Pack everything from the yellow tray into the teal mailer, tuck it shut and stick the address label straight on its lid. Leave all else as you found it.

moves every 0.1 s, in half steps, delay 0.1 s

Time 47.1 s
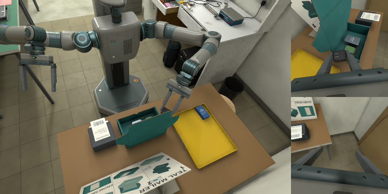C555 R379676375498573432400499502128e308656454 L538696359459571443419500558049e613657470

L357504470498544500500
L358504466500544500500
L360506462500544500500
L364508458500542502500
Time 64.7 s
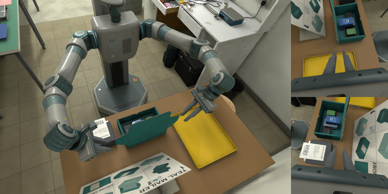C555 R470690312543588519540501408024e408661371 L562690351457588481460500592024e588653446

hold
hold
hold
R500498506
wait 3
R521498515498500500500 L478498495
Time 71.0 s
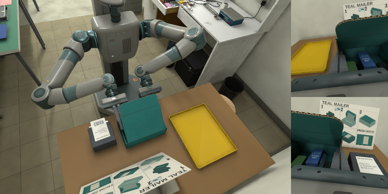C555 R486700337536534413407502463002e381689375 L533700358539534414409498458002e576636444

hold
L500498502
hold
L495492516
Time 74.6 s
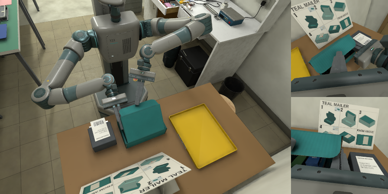C555 R486700337536533413407502463002e381689375 L501683364485564425402500519000e583624458

hold
hold
R500498502502500500530
hold
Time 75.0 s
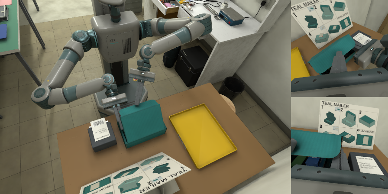C555 R486700337536533413407502463002e381689375 L501683364485564425402500519000e583624457

L498500500500500500500
R500500502
R500500504
R493498522502490502500
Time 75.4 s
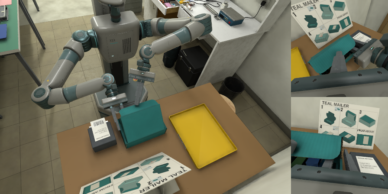C555 R486700337536534413407503463032e381689375 L501684364485564425402500520000e583624457

R484498545504478504500
R469496567506466504500
R459494582508458506497e380476545
R441484576514458511507e366450558
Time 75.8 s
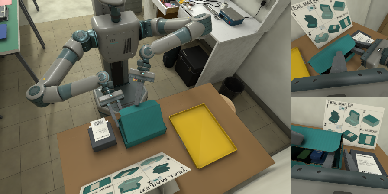C555 R483700344545536418412502452032e374688377 L501684364485564425402500520000e583624457

R426476561521462519497
R421464531529468525500
R428456501533474527496
R460444460533486527500
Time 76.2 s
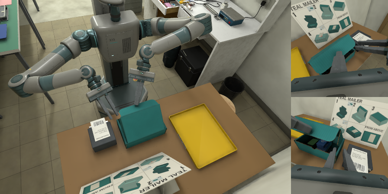C555 R472696352555550433423500436021e354679386 L501684364485564425402500520000e583623457

R497438422533496523496
R530438399531506523500
R547444388531510523495e626436439
R566460391533512525500e648436438
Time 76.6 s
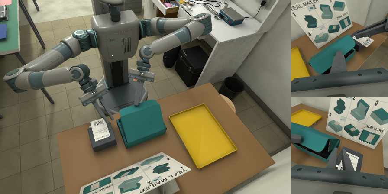C555 R471688340549568445425501434012e355669385 L501684364485564425402500520000e583623457

R584482400533514525497e670440441
R603512426533516525500
R616542449531516525500
R621566473529516525500
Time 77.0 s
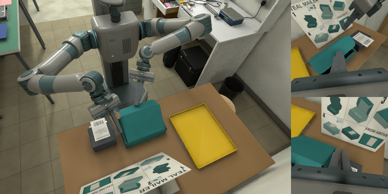C555 R484685325536583457420503440009e380659376 L501684364485564425402500520000e583624457

R624578487527514523491
R624586493525514523500
R622586499525512521500
R610584509519510517500
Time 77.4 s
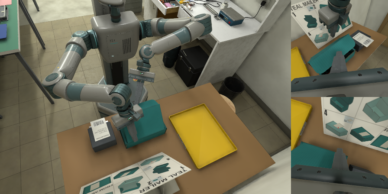C555 R504697322522593470416502446000e409658372 L501684364485564425402500520000e583624457

R593576522512508511500
R563560533
R536544539
R515522529
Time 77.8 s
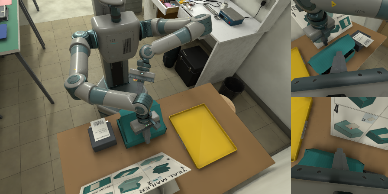C555 R518709325514596476414501450000e431661374 L501684364485564425402500520000e583624457

hold
R500504508
hold
hold
R500500504 L500512498
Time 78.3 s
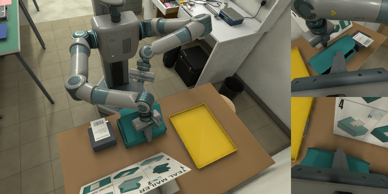C555 R519711328515596476414500450000e431662374 L501684364485564425402500520000e583624457

L500524498500498500500e498514488
L502536498e499518486
L504538498
L508540498
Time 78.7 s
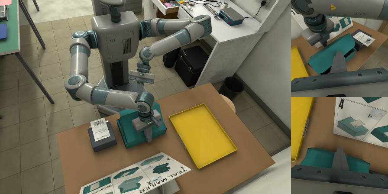C555 R519711328515596476414500450000e431662373 L501687364485564425402500519000e583625456

L512540500
L512542502
L512540504
L508542506
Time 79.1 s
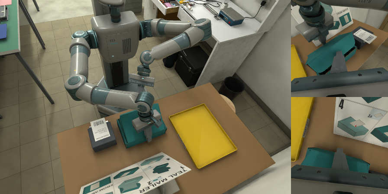C555 R519711328515596476414500450000e431662374 L501693364484564425402499520000e584629455

L506542508
L502542508e501524486
L502542510e499524486
L500540508e499524486
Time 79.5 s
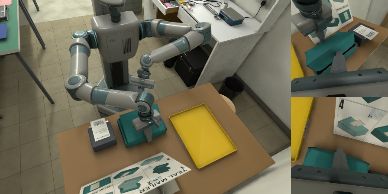C555 R519711328515596476414501450000e431662374 L501699365484564425402499520000e585633453

L500538508e501526486
L502530506e500520488
hold
hold
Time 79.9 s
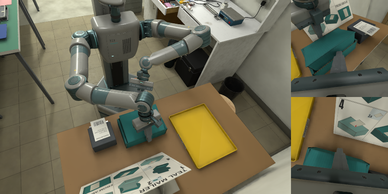C555 R519711328515596476414500450000e431662374 L501704366484564425402499520000e585637451

hold
hold
hold
R483480483500500502514 L495500522
R467460465500500500508 L488494543500500500500
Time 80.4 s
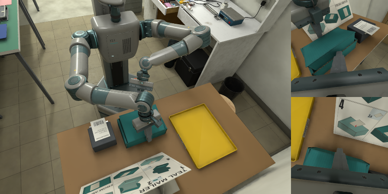C555 R519711328515596476414501450000e431662374 L501705367484564425402499520000e585637451

R446452454494506488500 L490464538e501472516
R432458455485510475503 L499426518e501448532
R418470459477514465500 L512390490e500430544
R413480466474516459504 L523380467e500434546
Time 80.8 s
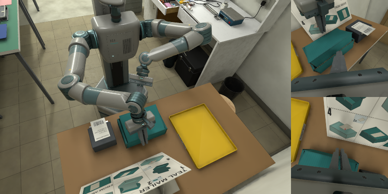C555 R511704321520594471412504452008e424661373 L500699371484564425402499520000e586633453

R411484470474516457500 L534412441e501464528
R411486472474516457500 L541460422e502500502
R411486470474516457500 L535516426e503530480
R411486470474516457505 L522550449e503546470
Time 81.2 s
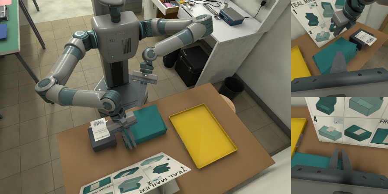C555 R497702315537581456411519459011e397667371 L505687362484564425402499520000e585626458

R409484472474516457500 L505566480e505550470
R409482474474516457500 L496570504e505550474
R407480474474516457500 L491562512
R407482474474516457505 L489556514
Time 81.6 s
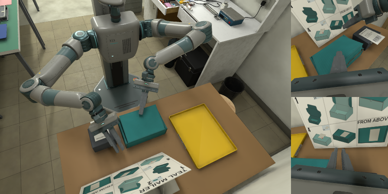C555 R483700310550564441413534463016e374676376 L507696358484564425402499520000e586632454

R407482472474518459500 L488548510
R407482474474518459500 L488544508500502500500
R407480476474516457500e410552562 L492530506
R407480478472516457505e417550564 L498514504
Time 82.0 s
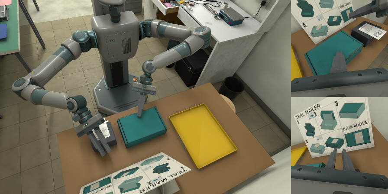C555 R468697305556542429420549466021e355685385 L505704359484564425402500520000e586638451

R409478484472516457500 L502482502
R416478491474516459500 L506462500e495468512
R436480499479512467500e462578550 L514450491500502500500e499464518
R454482504483510473500e488600539 L519454487500506500500
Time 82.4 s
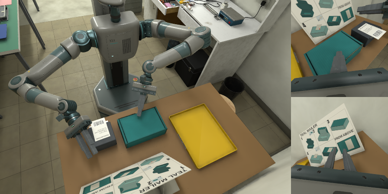C555 R453695302556519419430562465026e342693395 L505702359484564425402500521000e587638451

R466486505485508479500e509624534 L525464483500508500500
R470490505487508483505e523636533 L529470481500510500500
R466490505487508483504e534642537 L531468477500510500500
R457488514487510477500e542654550 L541464468500516500500
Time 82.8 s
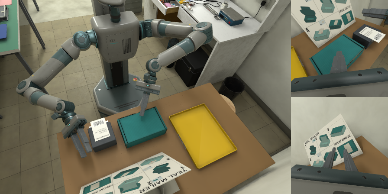C555 R448692303555506417436567463031e341709401 L509697356481564426403500525000e588634455

R443486524489510470500e547660564 L554458456500522500500
R434486545501502468500e517618571 L560460451500522500500
R433486565517492469500e479562571 L554464456498520500500
R444484590527482471500e447510568 L535474471498514500500
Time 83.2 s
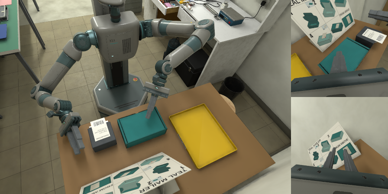C555 R439691307553495415446575462030e346731410 L517691349473565429406500535000e591632459

R459482612533476473500 L519484485
R473480631537472474500
R486480645537472474500e407436576
R494482648537470474500e415440580
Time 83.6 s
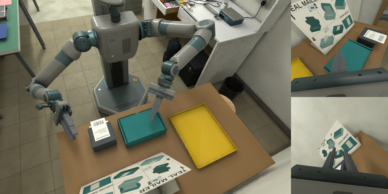C555 R431688324562501422462588472030e334730422 L520689346470564430408500539000e592633460

R502490646537470474500e429452579
R513506632539470474500e449472570
R529526613539470474500e468488555
R548554584539470474500e486502537
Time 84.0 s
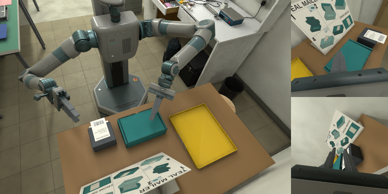C555 R431688346574507433478597486030e322723435 L520689346470564429408500539000e593634460

R563576559537470474500e497510518
R566586535533474477500e506512502
R561580521527478481500
R543556512519486487500
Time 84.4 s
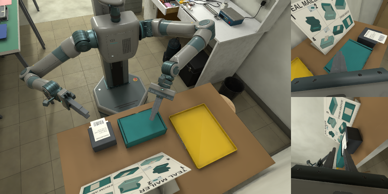C555 R440699355584508446493600503030e321725440 L520689346470564429408500539000e593634460

R524530509
hold
hold
hold
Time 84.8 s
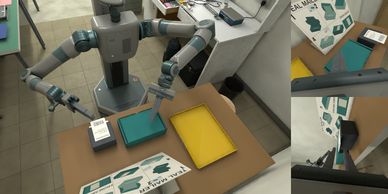C555 R444705356587508451497599510030e322726439 L520689346470564429408500539000e592633460

hold
hold
hold
R502498500
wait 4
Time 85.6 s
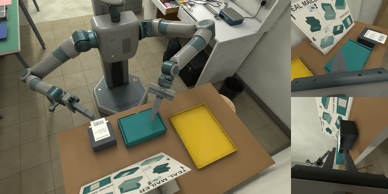C555 R444705355587508451496599510030e322726438 L520689346470564429408500539000e592633460

R518496491
R533494481500498502500
R541494470
R537494468
R525496479e523506465
